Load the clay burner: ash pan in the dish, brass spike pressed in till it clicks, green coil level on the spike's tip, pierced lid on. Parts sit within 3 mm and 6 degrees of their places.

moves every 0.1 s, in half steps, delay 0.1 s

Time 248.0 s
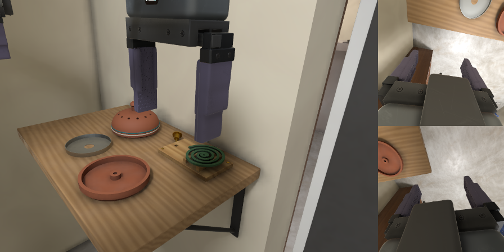C523 R497526314500600500568500427094e475439245 L391524401500600500568500427094e321439382

hold
B504500500
B516500500
B530500500
B543500500
B552500500
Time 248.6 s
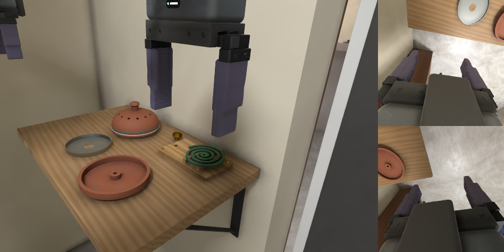C523 R506527322500600500568500427094e483439253 L399524409500600500568500427094e329439391

B557500500
B556500500
B550500500
B540500500
B528500500
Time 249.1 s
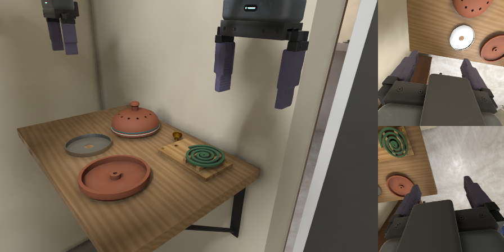C523 R526526341500600500568500427094e501439270 L420523427500600500568500427094e348439407

B513500500
hold
hold
hold
hold
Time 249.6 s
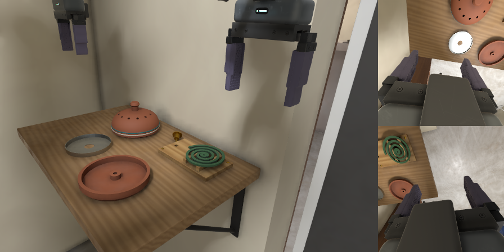C523 R529527344500600500568500427094e507439275 L423524430500600500568500427094e353439412

hold
hold
L501526493500500500460
L502552486500500500460
L502572480500500500460
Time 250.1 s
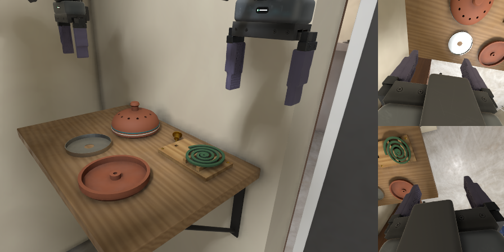C523 R529526344500600500568500427094e507439275 L423529429500600500568500427094e353442414

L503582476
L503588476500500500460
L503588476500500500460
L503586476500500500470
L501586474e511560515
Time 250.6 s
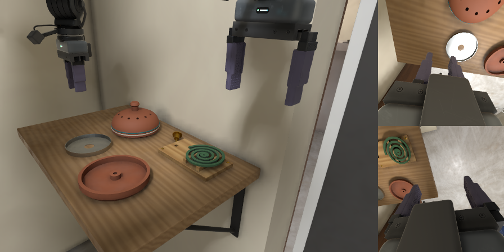C523 R529526344500600500568500427094e507439275 L424553422499600500568500427022e357453417

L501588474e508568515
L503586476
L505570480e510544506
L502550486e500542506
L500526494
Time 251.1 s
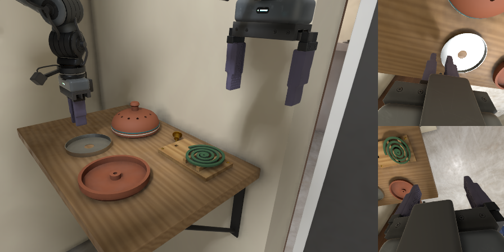C523 R529526344500600500568500427094e507439275 L425574416500600500568500427021e361469420

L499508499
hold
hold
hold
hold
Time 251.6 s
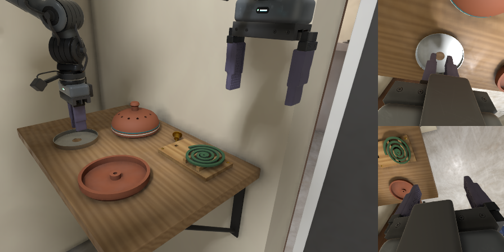C523 R529526344500600500568500427094e507439275 L425575416500600500568500427021e361470420

hold
L485500511
L467500525
L452500535
L447500538
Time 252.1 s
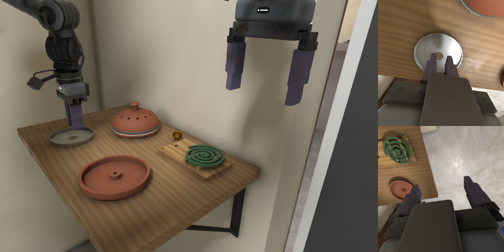C523 R529526344500600500568500427094e507439275 L418575421500600500568500427021e354470420

L455500532
L467500525
L482500514
hold
hold
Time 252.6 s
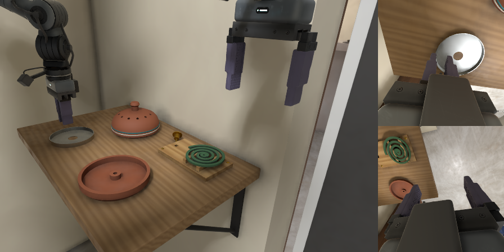C523 R529526344500600500568500427094e507439275 L411575426500600500568500427021e347470420

hold
L492514506
L484530512
L486534509
L496526502500500497500
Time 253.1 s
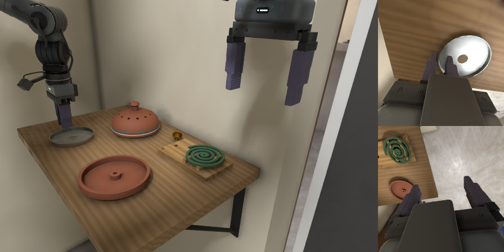C523 R529526344500600500568500427094e507439275 L408580428499600500568500427021e346473420

L500514500
L500504500500500500500
hold
hold
L500500500500500500479
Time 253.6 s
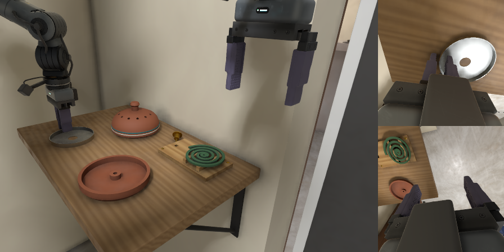C523 R529526344500600500568500427094e507439275 L408582428500600500568500427021e346474420

hold
hold
hold
hold
hold
hold
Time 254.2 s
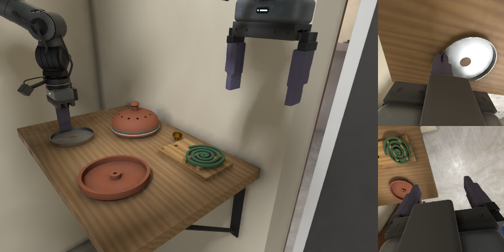C523 R529526344500600500568500427094e507439275 L408582428500600500568500427003e346474420

hold
L500490500
L503478497
L517472483
L538474464500504500500
L556480446500512500500
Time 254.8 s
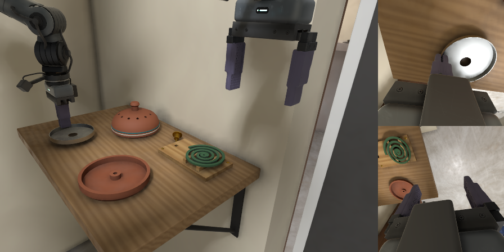C523 R529526344500600500568500427094e507439275 L410578427500600500568500427003e346472420

L569484435500516500500e568490499
L573488431500518500500e579488495
L573490431500516500500
L571492429497514500500
L571492429499514499500
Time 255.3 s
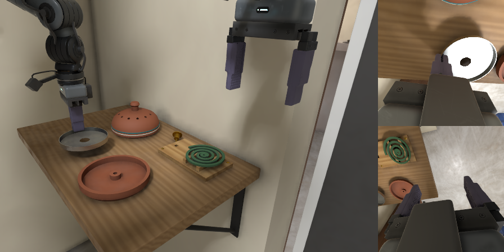C523 R529526344500600500568500427094e507439275 L430574407500600500556500417003e368470419

L571492429500514500500e580496480
L571494429500514500500e588492471
L573496431500516500500e582500468
L571500432499518499500e576506466
L555508444499512499500
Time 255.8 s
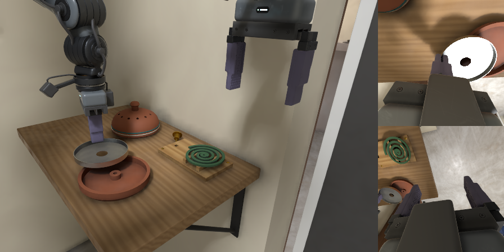C523 R529527344500600500568500427094e507440275 L450572387500600500543500410003e391470411

L539512462500506500500
L520510480
hold
hold
hold
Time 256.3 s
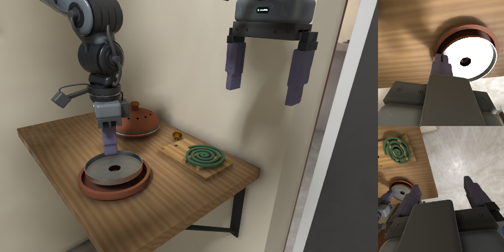C523 R529526344500600500568500427094e507439275 L457574380500600500539500408003e398472408

hold
L503506500500500497500
L503514500
L501516499503502500500
L501512499506502503500
